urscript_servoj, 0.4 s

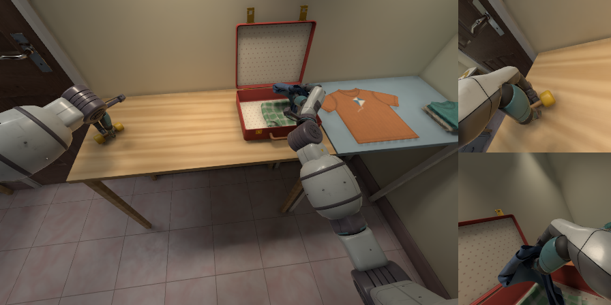R joints 35 23 -9 106 -46 -42 117, 827 -352 132, 94 11 -34, 28 -82 50, 1, tips 19 44 154, 29 64 155, 7 65 156. L joints 75 55 -57 97 29 -82 82, 785 429 22, 1 2 -100, -72 -69 -2, 13, tips 22 -39 153, 29 -71 155, 6 -75 154. Torso joints 435. Base. Head -6 54. Camera 210 -7 599, 59 -6 -81, -10 -99 0
servoj([0.6103, 0.3970, -0.1584, 1.8544, -0.8046, -0.7299, 2.0357]) # right
rq_move(254) # right
set_thumb([0.019, 0.044, 0.154]) # right
set_index([0.029, 0.064, 0.155]) # right
set_middle([0.007, 0.065, 0.156]) # right
servoj([1.3030, 0.9646, -0.9986, 1.6925, 0.5084, -1.4351, 1.4314]) # left
rq_move(227) # left
set_thumb([0.022, -0.039, 0.153]) # left
set_index([0.029, -0.071, 0.155]) # left
set_middle([0.006, -0.075, 0.154]) # left
set_torso([0.435])
set_base([0.000, 0.000, 0.0000])
set_head([-0.1043, 0.9418])

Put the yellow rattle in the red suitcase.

servoj([0.5979, 0.3811, -0.1514, 1.8272, -0.8479, -0.6992, 2.0673]) # right
rq_move(255) # right
set_thumb([0.026, 0.081, 0.137]) # right
set_index([0.028, 0.041, 0.143]) # right
set_middle([0.007, 0.050, 0.148]) # right
rq_move(243) # left
set_thumb([0.021, -0.044, 0.153]) # left
set_index([0.029, -0.064, 0.154]) # left
set_middle([0.006, -0.068, 0.155]) # left
